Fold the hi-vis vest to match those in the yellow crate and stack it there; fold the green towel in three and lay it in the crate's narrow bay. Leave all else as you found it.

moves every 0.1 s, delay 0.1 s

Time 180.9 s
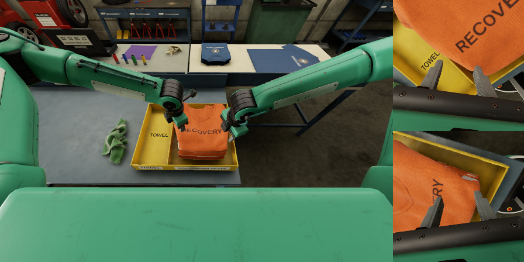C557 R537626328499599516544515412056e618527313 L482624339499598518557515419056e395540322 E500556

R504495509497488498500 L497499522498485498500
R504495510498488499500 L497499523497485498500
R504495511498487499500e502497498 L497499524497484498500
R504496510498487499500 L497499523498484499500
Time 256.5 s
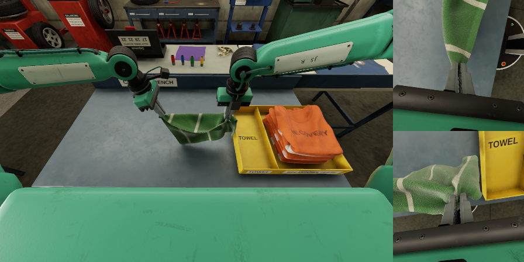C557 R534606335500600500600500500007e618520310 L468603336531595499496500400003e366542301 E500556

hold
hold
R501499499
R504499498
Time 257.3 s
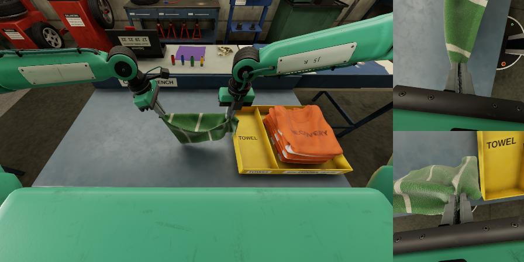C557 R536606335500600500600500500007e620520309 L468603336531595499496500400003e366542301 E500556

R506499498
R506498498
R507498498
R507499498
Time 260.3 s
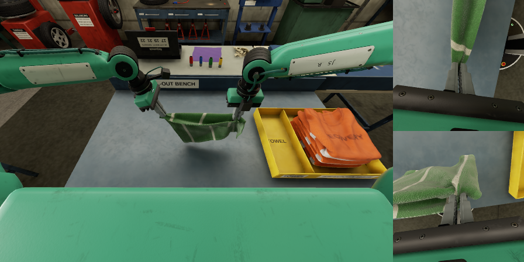C557 R543606334500600500600500500007e626520305 L469603336531595499496500400003e367542302 E500556

hold
hold
hold
hold
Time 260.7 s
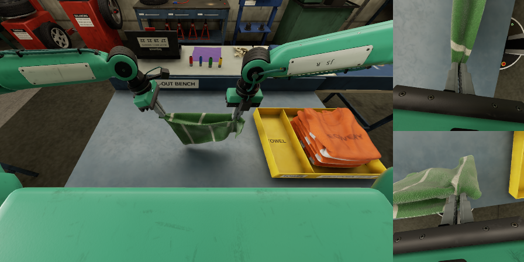C557 R542606334500600500600500500007e625520305 L469603336531595499496500400003e367542301 E500556

hold
hold
hold
R502499510 L502499510
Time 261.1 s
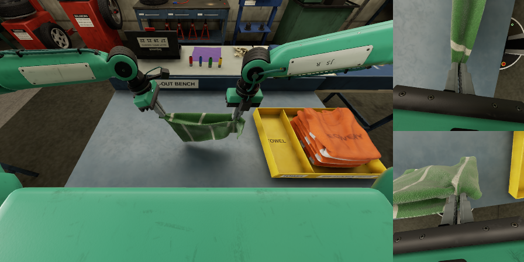C557 R542606334500600500600500500007e625520305 L468603336531595499496500400003e366542301 E500556

R504498522 L505499521
R507498535 L508499534
R509498543e493505508 L509500542e521501520
R511498548e491505510 L510499547e524500521
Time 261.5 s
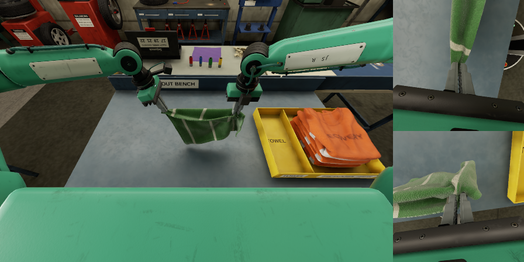C557 R544605343500600500600500500007e624522307 L470603344531595498496500400003e370543305 E500556

R511497548e490507511 L511498547e526501522
R510497544e489508511 L511498543e525503522
R510498540e489508511 L511499539e526504520
R510498536e489507510 L509498535e524503518
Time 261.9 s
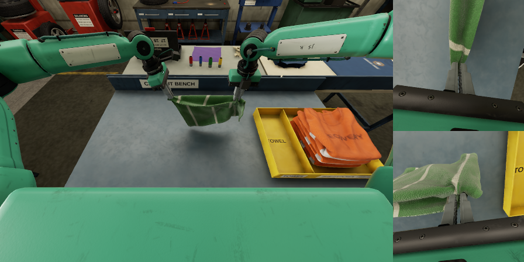C557 R548605363500600500600500500007e621524310 L475603364531595498496499400003e380543314 E500556

R509498531e489507510 L509498530e523503515
R507498527e490506509 L508499526e521503513
R507498523e491506508 L507499522
R506499519e491506508 L506499519
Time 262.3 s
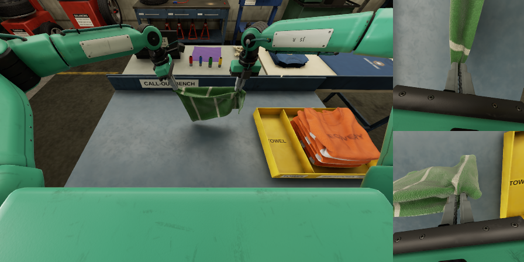C557 R552604377500600500600500500007e617527314 L478603377531595498496499400003e389543320 E500556

R506499515e493505506 L506499515
R505498512 L505499511
R505498509 L504498508
R503499505 L504499504
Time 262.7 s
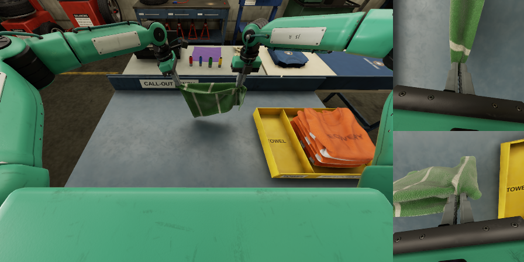C557 R555605384500600500600500500007e614528316 L481603385531595498496500400003e395544323 E500556

R502500502 L503499502
R502502496 L502502496
R502505490 L501506490
R501511481 L500512481
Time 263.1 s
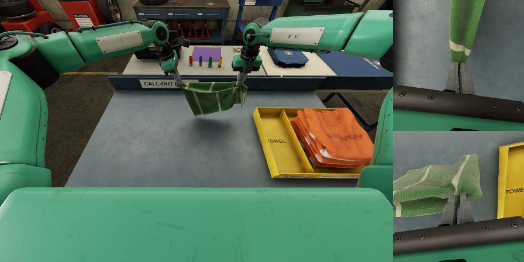C557 R556605386500600500600500500007e614529316 L482604386531595499496500400003e397545324 E500556

R501516474 L500517474
R501520469 L500521469e487508494
R501521467 L500522468e488506494
R501520468 L500521469e490507495
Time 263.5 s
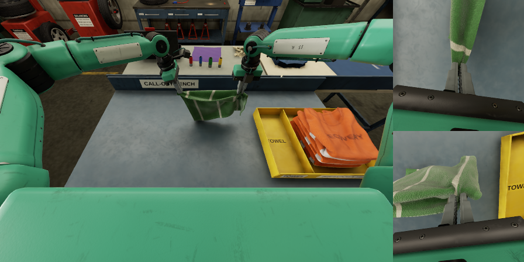C557 R556612376501600501600499500007e620530313 L483611377531595499496500400003e392547322 E500556

R501519471e509504495 L500520471e492508495
R500518473e507503496 L500519473e492508496
R500517474 L499519474e494507497
R500517474 L500518474
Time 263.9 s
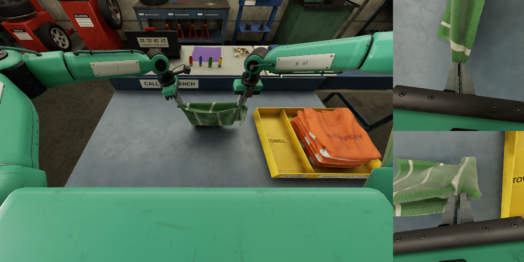C557 R557620364500600501600500500007e625532310 L483620365531595499496500400003e387550319 E500556

R500517474 L500517474
R501517474 L500518474
R500517475 L500518475
R500517475 L500518475
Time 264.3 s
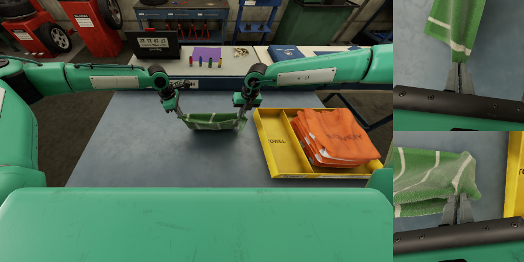C557 R557629354500600500600500500007e628535308 L483628354531595499496500400003e384553318 E500556

R500517474 L499518475
R500517474e507517497 L499519474e497506499
R500517474e509521496 L500518475
R501518475 L500518475
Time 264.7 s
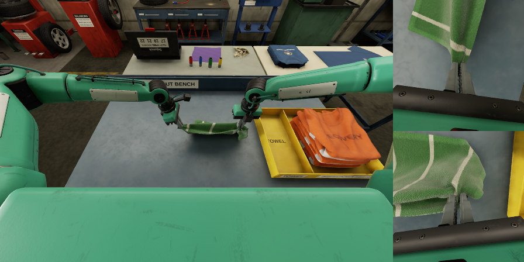C557 R557636344500600501600500500007e631539307 L483636344531595499496500400003e382556316 E500556

R500518475 L500518475
R500517475 L499518475
R500518474e506518497 L499519474
R500517474e508524495 L500518475
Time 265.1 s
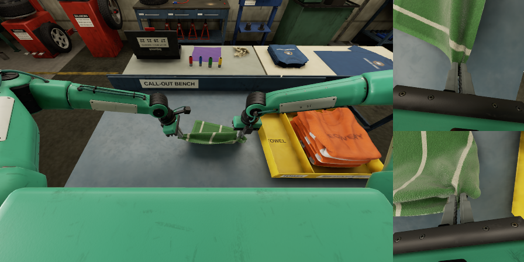C557 R557643333500600500600500500007e633544305 L483643334531595498496500400003e381560316 E500556

R500518475e505521497 L500518475
R501518475e502513499 L500518475
R500518475e501511500 L499519475
R499518474e503518498 L499519475e500509500
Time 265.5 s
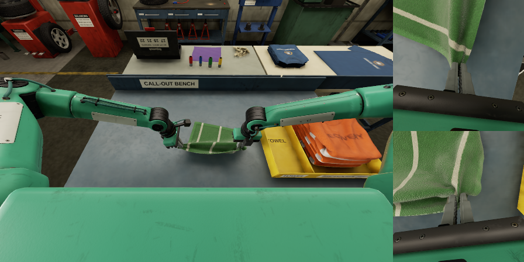C557 R557651323500600501600500500007e636552304 L483651323531595498496500400003e380565315 E500556

R500518475e506526494 L499519475e501515498
R501518475e505526493 L500519475
R500518475e503519496 L500519475
R499517477 L499517477
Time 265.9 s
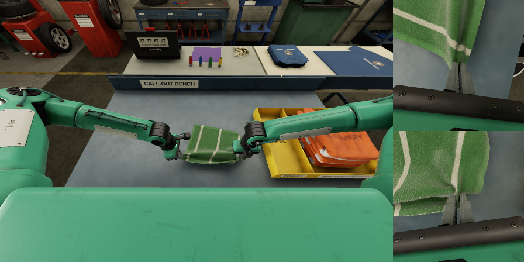C557 R557659313500600500600500500007e638562302 L483660313531595498496499400003e381572314 E500556

R499515480 L499516479
R500511484 L499512484
R500507488 L500508488501500500500
R500504493 L500504493
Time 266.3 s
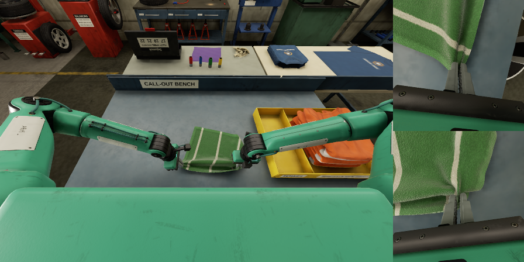C557 R557666305500600500600500500007e638568301 L483667305531595498496499400003e381579313 E500556

hold
hold
hold
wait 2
L499499500
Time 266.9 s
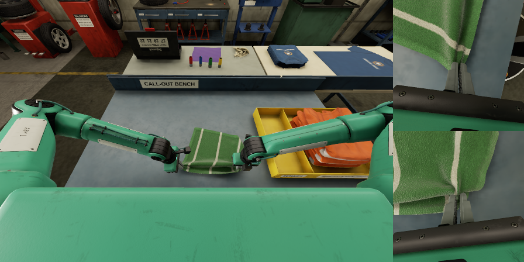C557 R557667303500600500600500500007e638569301 L483668303531595499496500400003e381580312 E500556

hold
R499499499
hold
hold
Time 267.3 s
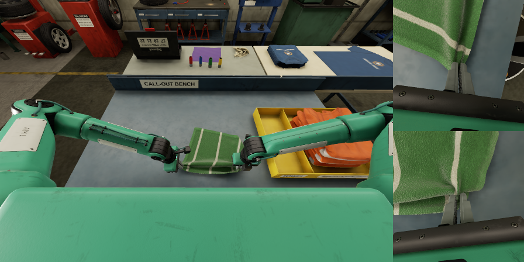C557 R557667303500600500600500500007e638569301 L483668304531595499496500400003e381580312 E500556

R500499499500500500533
hold
hold
hold
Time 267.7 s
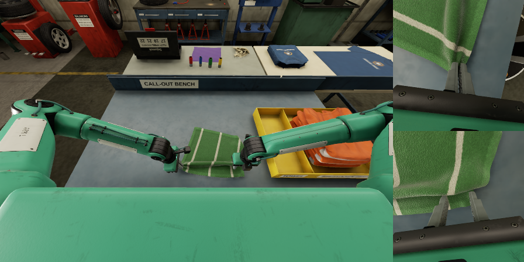C557 R557667303500600500600500500040e638569301 L483668304531595499496500400003e381580312 E500556

R500498500
R500493500500501500500
R499485500500503500500
R495475504500506500500
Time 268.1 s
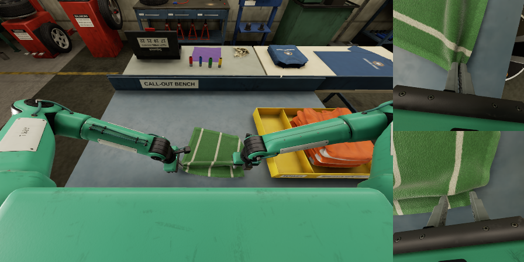C557 R557665303500600500600500499040e638568300 L483668304531595499496500400003e381580312 E500556

R492468509500509500500
R488471514500512500500
R486481517500514500500e488490513
R483489519500516500500
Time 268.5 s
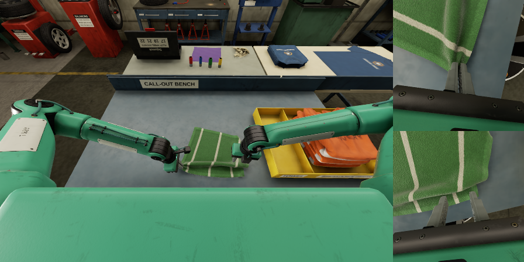C557 R553654308500600500599500484040e638563301 L483668304531595499496500400003e381580313 E500556

R482493519500517500500
R482495519500518500500
R481496520500518500500
R480496521500517500500
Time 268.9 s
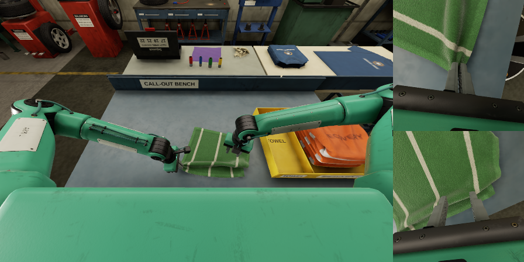C557 R546652317500600500592500460040e632562308 L483668304531595499496500400003e381580312 E500556

R479496521500517500500
R478497522500518500500
R478498522500518500500
R478497522500518500500
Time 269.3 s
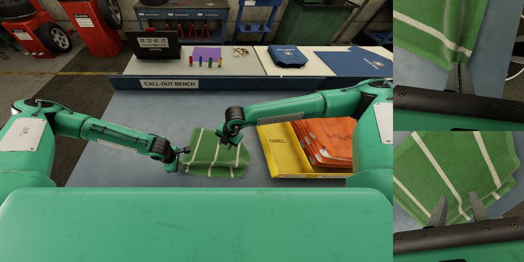C557 R537650326500600500578499437040e624564314 L483668304531595499496500400003e381580312 E500556

R478497522501517500500
R478498521501517500500
R478499521501518501500e477501513
R479499521500518501500e477502512
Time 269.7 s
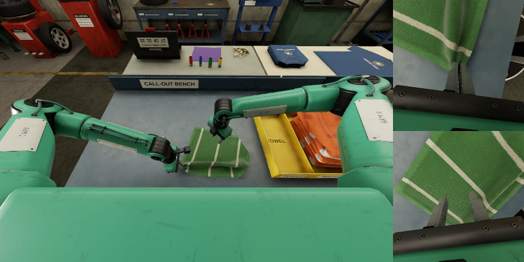C557 R527650336501600500559500419040e615566320 L483668303531595499496500400003e381580312 E500556

R480499521500517500500
R480500520500517500500
R481501519501518500500
R482504519501518500500
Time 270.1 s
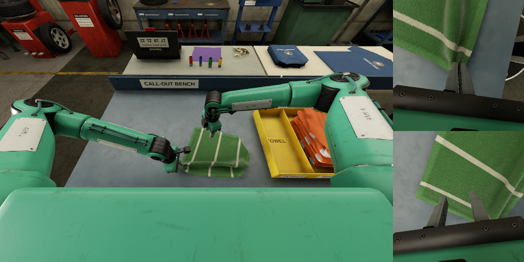C557 R519650345500600500536499407040e606567325 L483668303531595499496500400003e381580312 E500556

R482507518500517500500
R481510518500518500500
R482513518500518500500
R482514519501518500500
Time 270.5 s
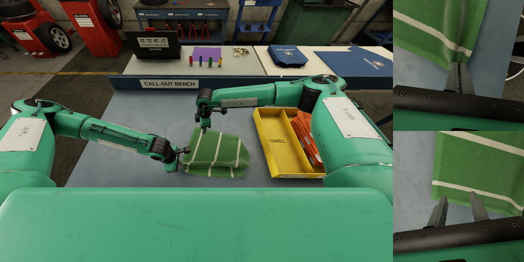C557 R511654353501600499511499401040e597570328 L483668303531595499496500400003e381580312 E500556

R483515518501517501500
R484515516501516501500
R486514514500514500500
R489511511500511500500
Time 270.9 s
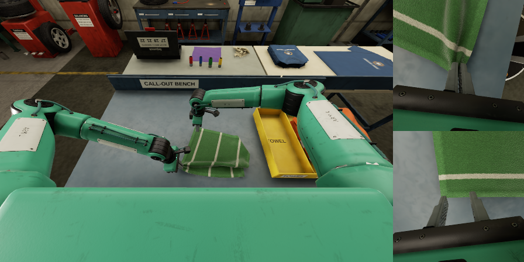C557 R504660361500600500486500401040e588576329 L483668303531595499496500400003e381580312 E500556

R492507508501508500500
R496503503501505500500
hold
hold
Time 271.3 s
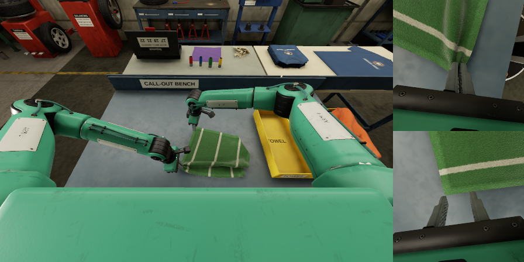C557 R501663364501600500476500403040e582579330 L483668303531595499496500400003e381580312 E500556

R501499499
hold
hold
R501499499
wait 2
R501501500
R502504501
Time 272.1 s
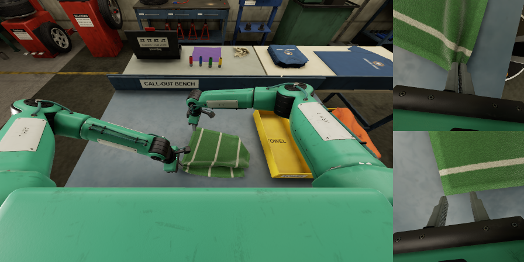C557 R501663364500600500476500403040e582579330 L483668303531595499496500400003e381580312 E500556

R502508502
R502510502500501501500
R501512502500502501500
R501512502
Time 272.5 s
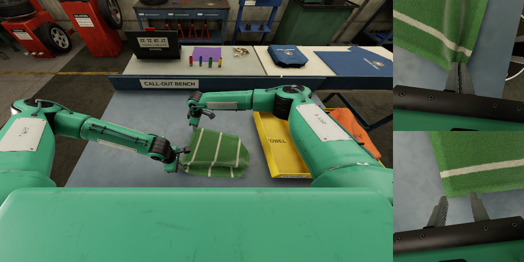C557 R502667365500600500475500403040e582581330 L483668303531595499496500400003e381580312 E500556

R500513500
R500511499
R501509499
R501506500
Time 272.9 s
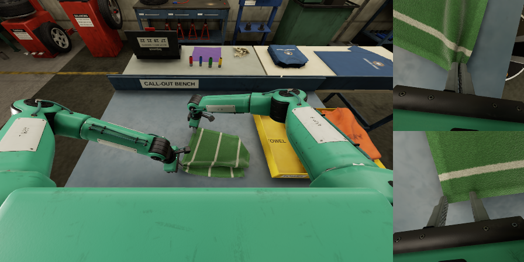C557 R502673366500600500475500403040e581584329 L483668303531595499496500400003e381580312 E500556

R501503499
hold
hold
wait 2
R501501499
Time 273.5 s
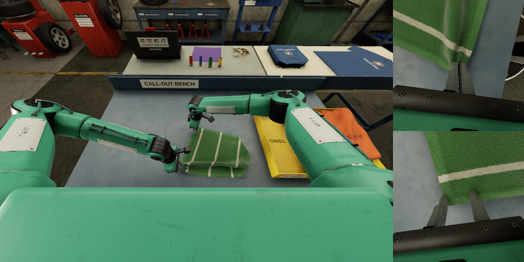C557 R502674366500600500474500403040e580585329 L483668303531595499496500400003e381580312 E500556

R501502499
R500502499
R500501499
R501502499
